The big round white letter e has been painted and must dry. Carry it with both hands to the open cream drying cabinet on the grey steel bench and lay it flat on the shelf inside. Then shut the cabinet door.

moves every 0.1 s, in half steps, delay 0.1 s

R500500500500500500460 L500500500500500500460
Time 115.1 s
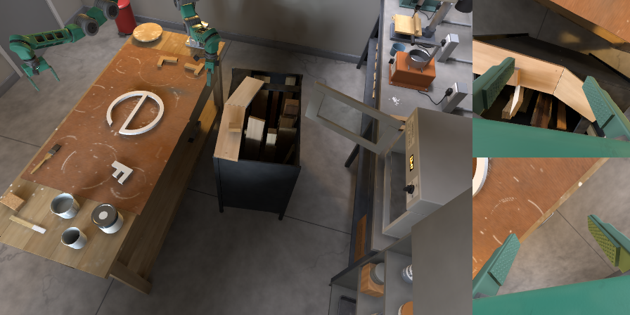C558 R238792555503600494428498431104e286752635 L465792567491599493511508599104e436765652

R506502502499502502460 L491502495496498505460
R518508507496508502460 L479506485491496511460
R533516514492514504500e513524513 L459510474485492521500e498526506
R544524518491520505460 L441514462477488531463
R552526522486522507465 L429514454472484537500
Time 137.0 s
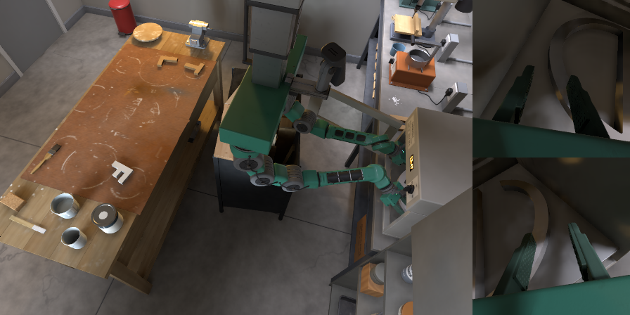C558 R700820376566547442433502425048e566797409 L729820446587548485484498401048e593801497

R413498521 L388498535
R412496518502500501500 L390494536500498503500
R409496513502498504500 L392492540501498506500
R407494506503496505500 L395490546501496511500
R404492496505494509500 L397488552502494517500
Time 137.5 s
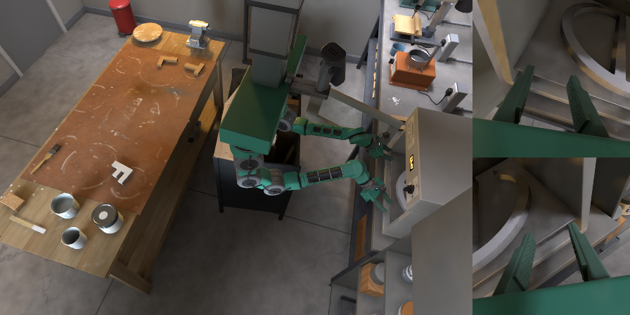C558 R678819381566549443434501424048e546807409 L702818455585550485484498401048e570811508

R401488488505492512500 L398484558502490520500
R399486481507490514500 L399480562502490525500
R396486479509488515500 L401480563504490527500
R395486476510488516500 L402478565503488528500
R398486476510488516500 L402480565503488528500
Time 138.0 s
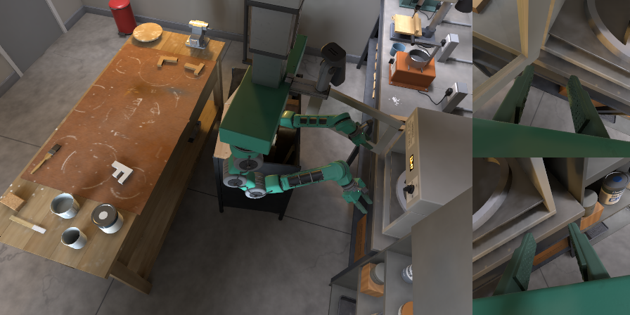C558 R653815378565559453441500419048e525811407 L677813470576565492491497400048e555811517

R398486476510490516500 L401478566503488528500
R397486477510490516500 L401478566503488528500
R401486478509490515500 L407480563503488528500
R411488479507490514500 L417482556502490525500
R427492481505492512500 L432484545503492521500
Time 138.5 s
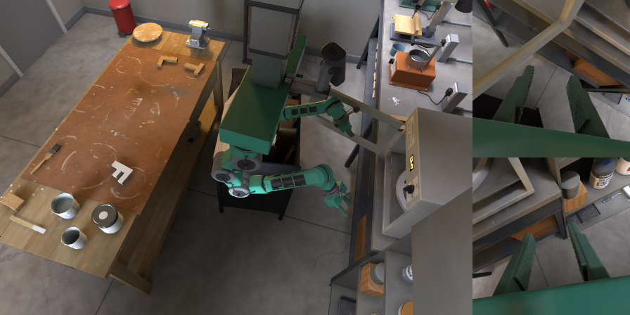C558 R626811373561571465451500413048e504809408 L651807487558581499501498400048e543806523

R446494487505494509500 L449490533503492515500
R471498491 L473496520
L491500508
L500500503
hold
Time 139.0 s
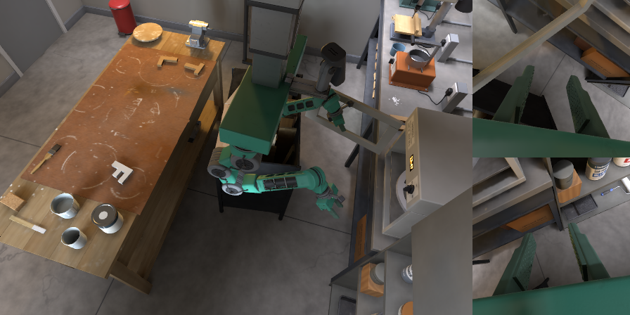C558 R619810371559574469453500412048e500808410 L644806491553585502505499400048e540804524

R500500500
hold
R500498500 L501498498
R500492500 L500490500e500488500
R500478500 L500478500e500476500
R500464500e500458500 L500464500e500462500
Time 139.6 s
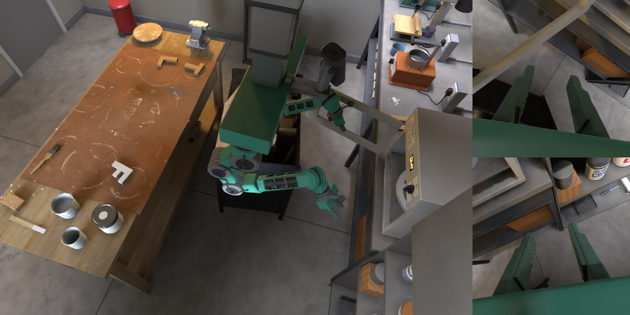C558 R619809371559574469453500412048e500808410 L644805491552585502505500400048e540804524

R500452500e500446500 L500454500e500450500
R500442500e500440500 L500442500e501442498
R500434500e506442499 L500434500e505440497
R500438500e507446498 L500440500e505444497
R500444500e504450498 L500444500e504448498
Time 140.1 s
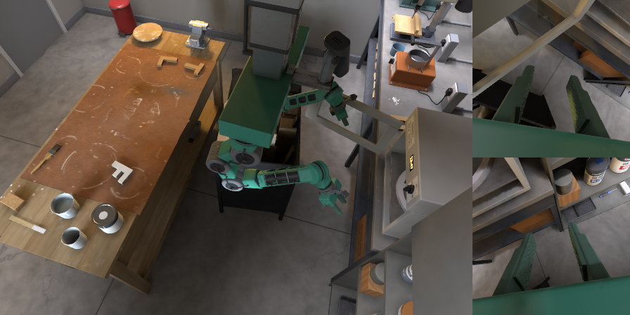C558 R619797371559574469453500412048e500795410 L644793491552585502505500400048e541792524

R500450500e501450498 L500450500e501450498
R500450500e501450498 L500450500e501450498
R501456498e500450500 L502454501e500452500
R500454500e500450500 L500452500e500450500
R500452500e500450500 L500452500e500450500
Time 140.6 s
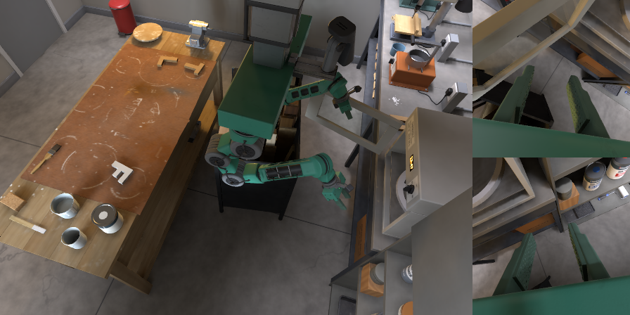C558 R619784371559574469453500412048e501783410 L644780491552585502505500400048e541780524

R500452500e500450500 L500454500e500450500
R500458500e497450500 L500460500e497452500
R500470500e494458501 L500468500e495458503
R500484500e497474500 L500484500
hold
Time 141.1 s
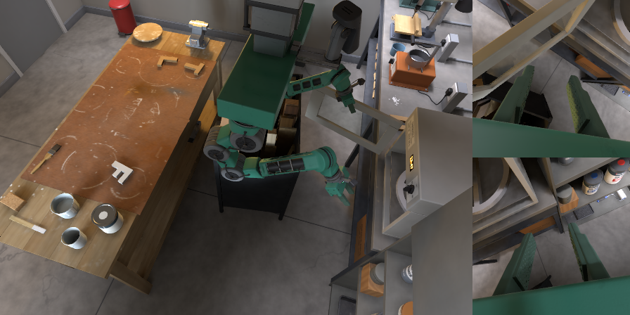C558 R619773371559574469453500412048e500771410 L644769491552585502505500400048e540768524

hold
hold
hold
hold
L509498530
L519500565
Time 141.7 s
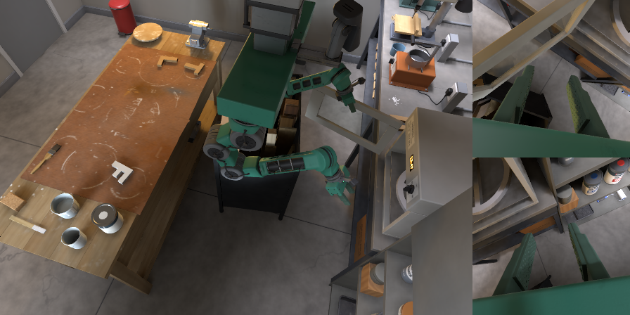C558 R619773371559574469453500412048e500770410 L644769491552585502505500400048e540767524

L529502597
L535502609
L537500616
L537502619
L535508617
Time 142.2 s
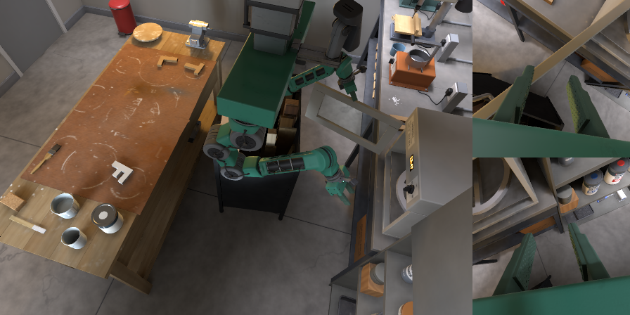C558 R619773371559574469453500412048e500770410 L651769513552585502505499400048e540768519

L531520606
L515554567
L494582516
L462574461500504500500
L439542423501508498500
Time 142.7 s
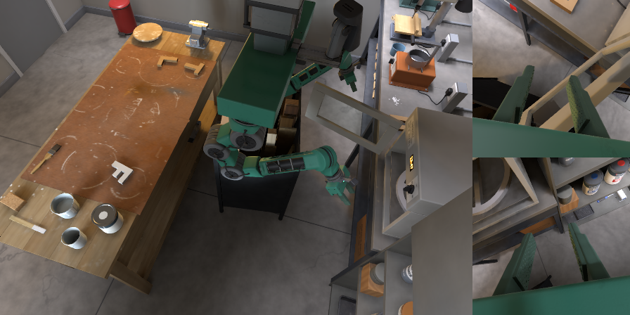C558 R619773371559574469453500412048e500770410 L657778533552585502505499400048e542770516

Re500498500 L430514403501512498500e409496516
L427512393502512501500
L435504390500512500500
L444504389500514500500
R499500502 L453504384500516500500
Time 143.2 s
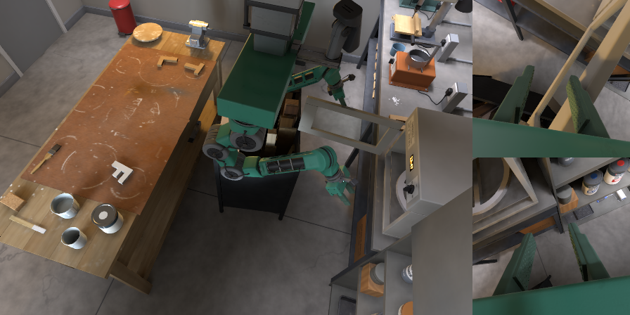C558 R619773371559574469453500412048e500770410 L640784508553584498496500400048e520768525

L463504379498516499500
L474504375500516497500
L482504374498516496500
L492504371498516496500
L506498370498516493500
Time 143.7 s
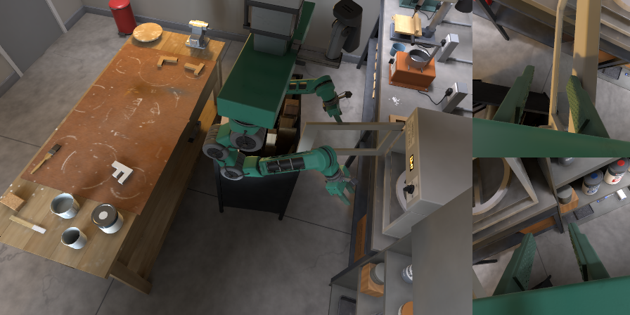C558 R619773372559574468453500412048e500770410 L633784482554583492484500401048e527769536

L516496371496516492500
L525498375496516492500
L537498380498514490500
L547498380496512489500
L557496387496510489500
